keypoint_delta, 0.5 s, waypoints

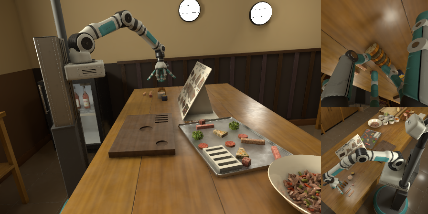R -10 295 1656, 0 98 -20, -4 -20 -98, 38, tips 0 -27 147, 113 -36 129, 15 22 147, -15 22 147, -113 -37 129. Base. Camera 402, -2 30 95, 100 7 0

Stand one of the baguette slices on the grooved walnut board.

R495552505499501506505499497t500500500i500500500m500500500r500500500l500501501 B500500500
